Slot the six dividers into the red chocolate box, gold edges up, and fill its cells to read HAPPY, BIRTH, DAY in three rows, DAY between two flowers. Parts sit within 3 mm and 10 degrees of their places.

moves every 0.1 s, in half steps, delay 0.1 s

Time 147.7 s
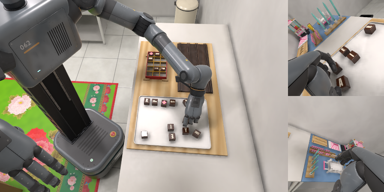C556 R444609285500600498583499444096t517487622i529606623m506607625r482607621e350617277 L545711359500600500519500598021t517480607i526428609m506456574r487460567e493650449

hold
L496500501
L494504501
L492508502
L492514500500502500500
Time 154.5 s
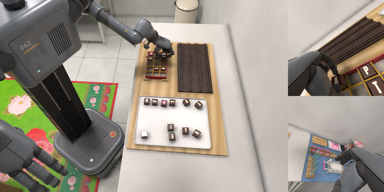C556 R443609285500600498583499444096t517487622i529606623m506607625r482607621e350617276 L525712457502600498400502491011t517474608i525436610m506456568r487459560e416652497

L496520499
hold
hold
hold
Lt500499499i500503498
L496502499t501500500i500501500
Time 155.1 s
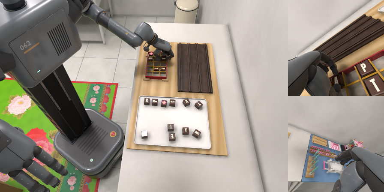C556 R443609285500600498583499444096t517487622i529606623m506607625r482607621e350617276 L525715457502600498400502491011t517474608i525436610m506456568r487459560e416653496

Lt500501500i500499500
Lt500502500i500498500
L496496499t499503500i500497500
L495488497t500507501i501492500m500500503r500501503
L500476490500502500500t500504499i501493499m500500505r500501505
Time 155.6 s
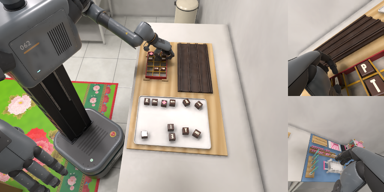C556 R444609285500600498583499444096t517487622i529606623m506607625r482607621e350617276 L525713457502600498400502491017t517478608i526432610m506456568r487459560e416653496

L505468476500508500500m500500505r500501505
L520474451500516502500m500500504r500500504
L533486425500522502500
L541496409502528500500
L546500402502530500500
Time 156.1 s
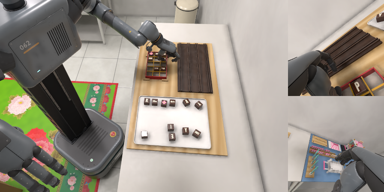C556 R443609285500600498583499444096t517487622i529606623m506607625r482607621e350617276 L532708442501600498400501507021t517480607i526428609m506456574r487460566e430655497

L545502400500530502500e619510474
L545500400500532500500
L545500400500532500500
L545500400500532500500
L547500399500532500500
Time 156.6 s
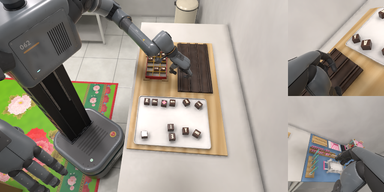C556 R443609285500600498583499444096t517487622i529606623m506607625r482607621e349617277 L546708415500600499407500536021t517480607i526427609m506456574r487460566e456657488

L547500399500532500500
L545500400500530500500
L543502400500530500500
L538504405500530500500
L533504419500526500500
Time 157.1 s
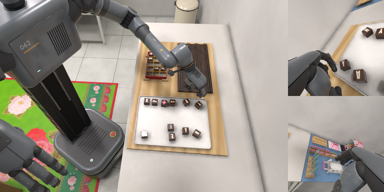C556 R444609285500600498583499444096t517487622i529606623m506607625r482607621e349617277 L559708388500600501421499561021t517480607i526427609m506456574r487460566e477657470

L521510446500516500500
L508514472498508498500
L498512490
L493508497
L494504499500500500500
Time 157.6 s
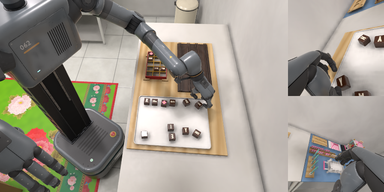C556 R443609285500600498583499444096t517487622i529606623m506607625r482607621e349617277 L563710381500600500426500568021t517480607i526427609m506456574r487460566e481657463

hold
L496502499
hold
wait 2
L494500501
L494498501
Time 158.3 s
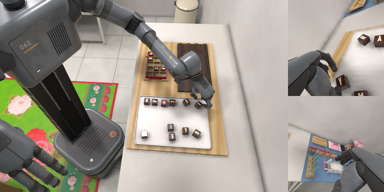C556 R444609285500600498583499444096t517487622i529606623m506607625r482607621e350617277 L563711381500600500426500568021t517480607i526427609m506456574r487460566e481658463

L496498501
hold
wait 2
L495500497
hold
L493504495
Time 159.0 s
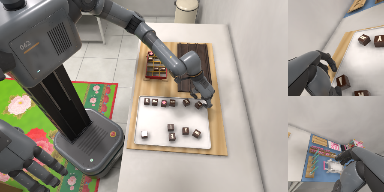C556 R444609285500600498583499444096t517487622i529606623m506607625r482607621e350617277 L563710380500600500426500568021t517480607i526427609m506456574r487460566e481657463

L492508493500502500500
L495516495
L495520497
L496518499
L496512499
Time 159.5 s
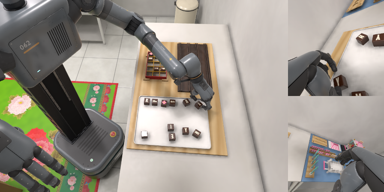C556 R444609285500600498583499444096t517487622i529606623m506607625r482607621e350617277 L563714380500600500427500568021t517480607i526427609m506456574r487460566e481659462

hold
hold
L494500501
hold
Lt500498500i500503500
Lt500495500i499505500
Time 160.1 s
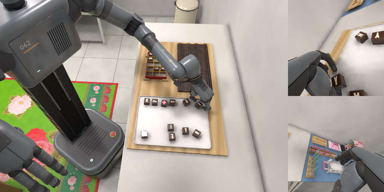C556 R443609285500600498583499444096t517487622i529606623m506607625r482607621e350617277 L563715380500600500427500568021t517480607i526428609m506456574r487460566e481659462

hold
Li499505500
Li499505500
Lt500498500i499505500
Lt500498500i499505500
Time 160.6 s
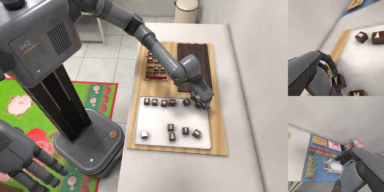C556 R443609285500600498583499444096t517487622i529606623m506607625r482607621e350617277 L563715380500600500427500568012t517475607i525436609m506456574r487460566e481659462

Lt500501500i500501499
Lt501498499i500502498m500500499r500500499
L496502499i500502498m500500497r500500497
L496500499t501497499i500503499
L496494499t500498499i500504499m500500497r500500497
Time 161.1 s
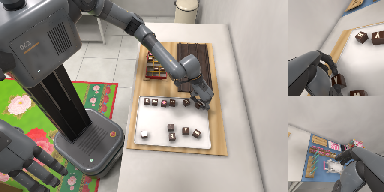C556 R444609285500600498583499444096t517487622i529606623m506607625r482607621e350617277 L563715380500600500427500568011t517474608i526436609m506456572r487459564e481659462

L496484499m500500497r500500497
L494466499m500500497r500500497
L489454505500498500500
L476460522500490500500m500500498r500499498
L462474541502480500500
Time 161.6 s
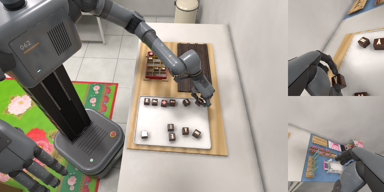C556 R444609284500600498583499444096t517487622i529606623m506607625r482607621e349617277 L561706382500600500425500566011t517474608i525436609m506456568r487459560e480657466

L446488561502470500500
L435498576500464500500
L430502581500462500500
L428502581502460500500
L428504581502460500500
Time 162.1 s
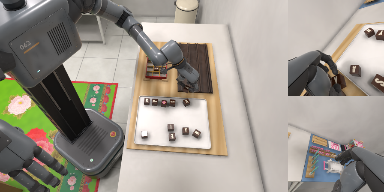C556 R443609285500600498583499444096t517487622i529606623m506607625r482607621e350617277 L545704402500600500407501537011t517474608i525436610m506456567r487458559e462660481

L428504581502460502500e432498544
L428504581500460502500e431496538
L428504581502460500500e427496532
L432506574502464500500
L442508564502470502500
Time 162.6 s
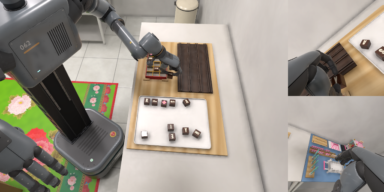C556 R443609285500600498583499444096t517487622i529606623m506607625r482607621e350617276 L527704424501600500400501501011t517474608i525436610m506456567r487458559e439660492

L462512541502480502500
L480516519502490500500
L491516506
hold
L496504499
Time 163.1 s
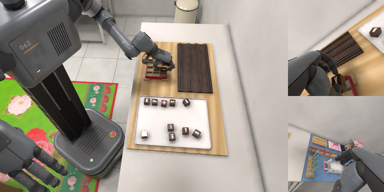C556 R444609285500600498583499444096t517487622i529606623m506607625r482607621e350617276 L523707430500600500400500492011t517474608i525436610m506456567r487458559e431659493

hold
hold
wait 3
L496502499
L496504499
hold
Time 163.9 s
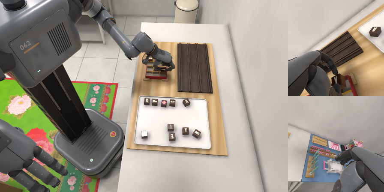C556 R444609285500600498583499444096t517487622i529606623m506607625r482607621e350617276 L523707430500600500400500492011t517474608i525436610m506456567r487458559e431659493

hold
hold
L496506499
L496514499
L495528497500502500500
L493536497
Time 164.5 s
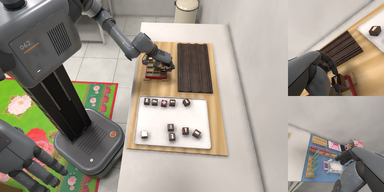C556 R443609285500600498583499444096t517487622i529606623m506607625r482607621e350617276 L523709430500600500400500492011t517474608i525436610m506456567r487458559e431660492

L494530499
L496518499
L496510499
L496504499
hold
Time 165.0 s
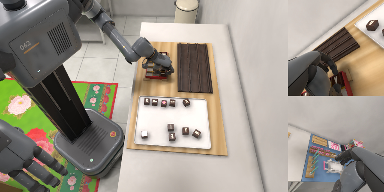C556 R443609285500600498583499444096t517487622i529606623m506607625r482607621e350617276 L522715429500600500400500492011t517474608i525436609m506456567r487458559e430661491

hold
Lt500499499i500502499
Lt501500500i500501500
Lt500501500i500499500
Lt500502500i500498500
L496496499t499503500i500497500
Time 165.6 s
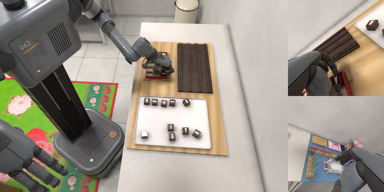C556 R443609285500600498583499444096t517487622i529606623m506607625r482607621e350617276 L522715429500600500400500492012t517474608i526436610m506456567r487458559e430661491

L497488497t500506501i501492500m500500503r500501503
L496476491t500504500m500500505r500501505e531498499
L497470478i500496500m500500506r500501505e538504494
L499476451500498500500i500499499r500500504e550520475
L500490424500496500500m500500503
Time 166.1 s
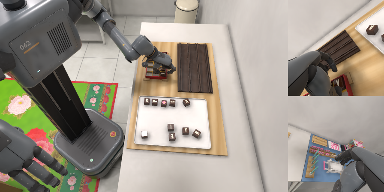C556 R443609285500600498583499444096t517487622i529606623m506607625r482607621e350617276 L523709426500600500400500492021t517480608i526428610m506456573r487460564e434662490

L500498406500496500500
L500502400500496500500r500500501
L500502398500496500500
L499502396500496500500
L502500397500496500500e561524417
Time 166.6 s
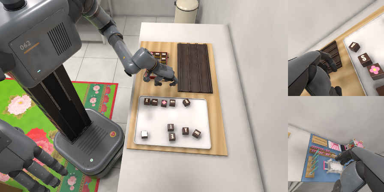C556 R444609285500600498583499444096t517487622i529606623m506607625r482607621e350617276 L524708400500600500401500488021t517480608i526428609m506457575r487460567e448674470

L502500397500496500500e557516416
L502502397500496500500e550510413
L500502398
L500502398500496500500
L500502400
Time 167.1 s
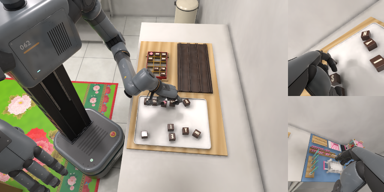C556 R444609285500600498583499444096t517487622i529606623m506607625r482607621e350617277 L525708372500600500401500485021t517480608i526428609m506457575r487460567e459677445

L500502408498498500500
L501504422498498500500
L499510449500498500500
L497514476
L496512493
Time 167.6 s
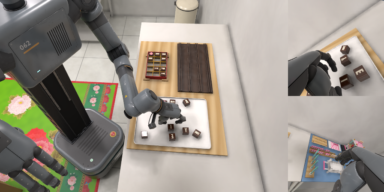C556 R444609284500600498583499444096t517487622i529606623m506607625r482607621e350617277 L526710352499600501402499482021t517480608i526428609m506457575r487460567e463675429

L498506498498500498500
hold
hold
hold
hold
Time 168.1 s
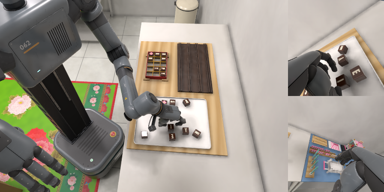C556 R444609285500600498583499444096t517487622i529606623m506607625r482607621e350617277 L526711352500600500402500482021t517480608i526428609m506457575r487460567e462675429

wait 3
L500504498
L500508498
L499514496
L499518496
L499516496
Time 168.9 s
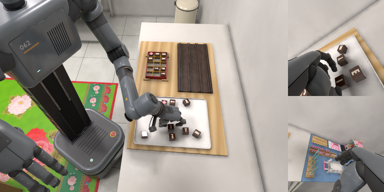C556 R444609285500600498583499444096t517487622i529606623m506607625r482607621e350617277 L526713351500600500402500482021t517480608i526428609m506457575r487460567e462675429

L498510498
hold
hold
L498502500
hold
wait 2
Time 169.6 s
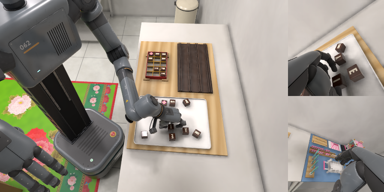C556 R444609285500600498583499444096t517487622i529606623m506607625r482607621e350617277 L527715351500600500402500482021t517480608i526428609m506457575r487460567e462675429

Lt500495500i499505500
hold
hold
Lt500498500i499505500
hold
Lt500498500i500505500
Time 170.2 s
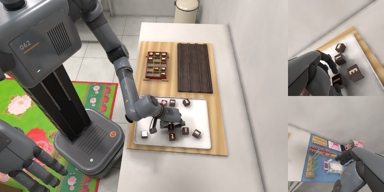C556 R444609285500600498583499444096t517487622i529606623m506607625r482607621e350617277 L527715351500600500402500482012t517474608i526435609m506457575r487460567e462675429

Lt500497500i500505500
Lt500500499i500501499
L496502499t501498498i500502498m500500497r500500498
Lr500500497
L498498498t501497499i500504499m500500497
L498490500m500500497r500500497
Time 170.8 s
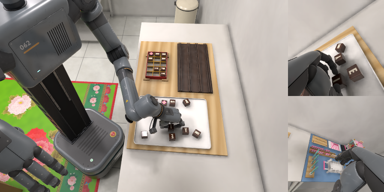C556 R444609285500600498583499444096t517487622i529606623m506607625r482607621e350617277 L527715351500600500402500482011t517474607i526436609m506456572r487460564e462675429

L496476501t500498499m500500497r500500497e520492506
L497460503m500500497r500500497
L495458515500508500500
L492470539502518500500m500499498r500499498
L490486568502530500500
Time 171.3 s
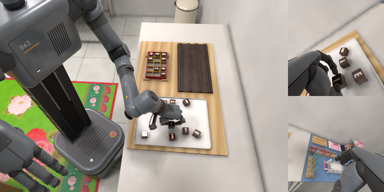C556 R444609284500600498583499444096t517487622i529606623m506607625r482607621e350617277 L526706354500600500401500486011t517474608i526436610m506456568r487459560e463675434

L490496594500542502500
L487500609500550502500
L484500614500552500500e483464653
L484500612500552500500
L483500610502552500500
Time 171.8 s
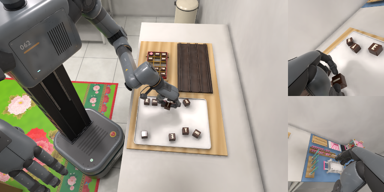C556 R444609285500600498583499444096t517487622i529606623m506607625r482607621e350617276 L524705381499600500404500528011t517474608i526436610m506455567r487459559e456670472

L483500610502550500500
L484500612500552500500
L483502610500552502500
L483502610500552502500
L484502606500550500500
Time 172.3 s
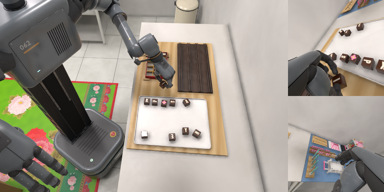C556 R443609285500600498583499444096t517487622i529606623m506607625r482607621e350617277 L520705415500600500432500573011t517474608i526436610m506455567r487459559e447641503

L484502596500544500500
L483504588500542502500
L486504583500538502500e534396505
L489500580502536502500e504472501
L485500581502538502500e480532502
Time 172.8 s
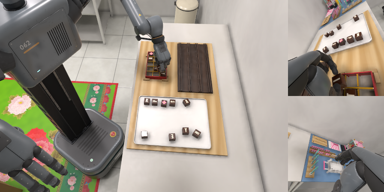C556 R444609284500600498583499444096t517487622i529606623m506607625r482607621e349617277 L518705438500600500461500592011t517474608i526436610m506455567r487459559e447611510

L482502586500540502500e478552501
L481506582498538502500e489544498
L485512554498526502500e511536494
L490516527500514502500
L492514508
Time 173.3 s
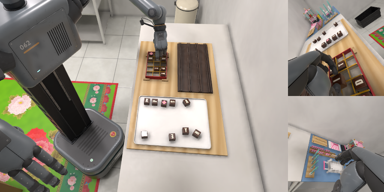C556 R443609285500600498583499444096t517487622i529606623m506607625r482607621e350617276 L516707456501600499490501600011t517474608i526436610m506455567r487459559e440618511

L492508502
L492504502
hold
hold
hold
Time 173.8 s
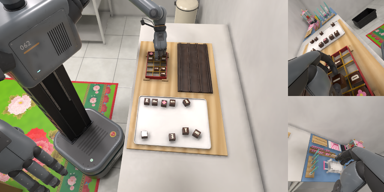C556 R443609285500600498583499444096t517487622i529606623m506607625r482607621e350617276 L516708457500600500492500600011t517474608i526436610m506455567r487459559e440618511

hold
hold
L493500497
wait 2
L494498501498500500500
L495500503494502501500
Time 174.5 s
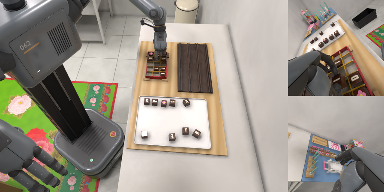C556 R444609285500600498583499444096t517487622i529606623m506607625r482607621e350617276 L516708457500600499492501600011t517474608i526436610m506455567r487459559e440619511

L495504503492502502500
L495510503494500501500
L495518503
L494526501
L494522499500500500500
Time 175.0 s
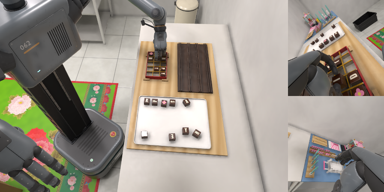C556 R443609285500600498583499444096t517487622i529606623m506607625r482607621e350617276 L516711458499600495492505600011t517474608i526436610m506455567r487459559e440623511

L494512499
L496506501
hold
L494500499
hold
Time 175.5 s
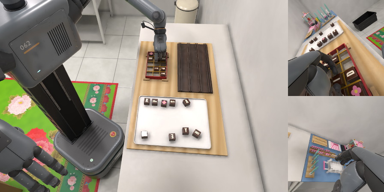C556 R443609285500600498583499444096t517487622i529606623m506607625r482607621e350617276 L516714458499600495493505600011t517474608i526436610m506455567r487459559e440624510

Lt500499500i500504498
Li500501499
Lt500501500i500499500
Li500498500
L496498499t500502499i500497500
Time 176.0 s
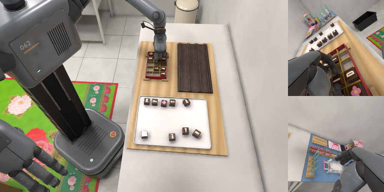C556 R444609285500600498583499444096t517487622i529606623m506607625r482607621e350617276 L515714458499600495492505600012t517474608i526436609m506455567r487459559e440624510

L496494499t500507500i501492500m500501503r500501503
L496488499t500505500m500501505r500501505
L494478491i500496500m500500505r500501505
L491470479m500500504r500500504
L485478452500498500500m500500503e532494495
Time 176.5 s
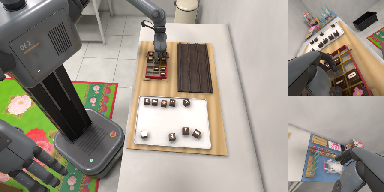C556 R444609285500600498583499444096t517487622i529606623m506607625r482607621e350617276 L515710456499600495492505600021t517480608i526428609m506456572r487460564e439622511

L481490424502496500500
L479498406502496500500r500500501
L479500396502496498500
L479500394502496498500
L479500394502494500500
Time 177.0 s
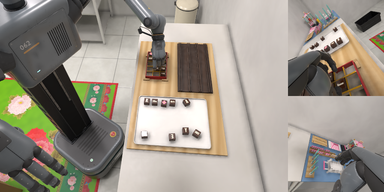C556 R444609285500600498583499444096t517487622i529606623m506607625r482607621e350617276 L511708433499600496489504599021t517480608i526428609m506456575r487460566e450617509

L479500394
L479500396502494498500
L479502394502494498500
L478502392500494498500
L476502391500494498500
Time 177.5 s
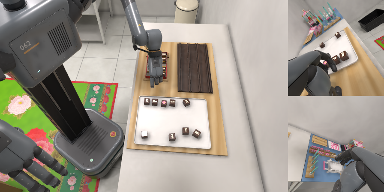C556 R444609285500600498583499444096t517487622i529606623m506607625r482607621e350617276 L507708405499600498485502599021t517480608i526428609m506456575r487460567e462630501

L476502393
L478502390500496500500
L478502392502494500500
L478502392
L479502394500496500500
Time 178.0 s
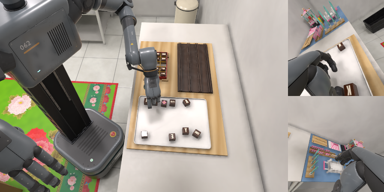C556 R444609285500600498583499444096t517487622i529606623m506607625r482607621e350617276 L502708376500600499480501598021t517480608i526428609m506456575r487460567e469655482

L479502394500494500500
L479504396
L480504402500496498500
L481506416500496498500
L486510444500498500500
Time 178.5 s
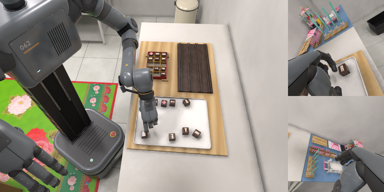C556 R444609284500600498583499444096t517487622i529606623m506607625r482607621e350617276 L498708348500600500477500597021t517480608i526428609m506456575r487460567e473667457

L492514473
L496514491
hold
L496506501
hold
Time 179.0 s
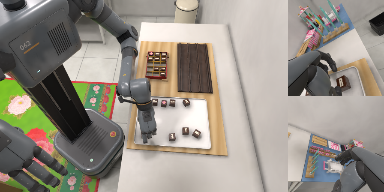C556 R444609285500600498583499444096t517487622i529606623m506607625r482607621e350617276 L497710342500600500476500597021t517480608i526428609m506456575r487460567e473668453

L496502499
hold
hold
L494504499
L491508498
L491516498
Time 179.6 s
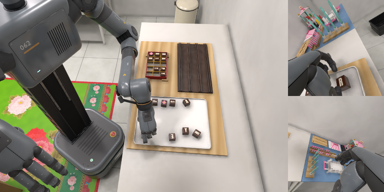C556 R444609285500600498583499444096t517487622i529606623m506607625r482607621e350617276 L497711342500600500476500597021t517480608i526428609m506456575r487460567e472669453

L491520498
L494518499
L496512501
hold
hold
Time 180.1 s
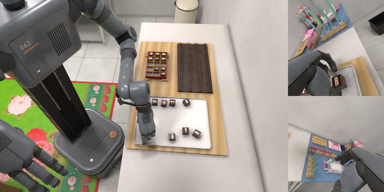C556 R444609285500600498583499444096t517487622i529606623m506607625r482607621e350617276 L496714342500600500476500597021t517480608i526428609m506456575r487460567e471669453

L496502499
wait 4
L498504498
hold
hold
hold
Lt500495500i499505500
hold
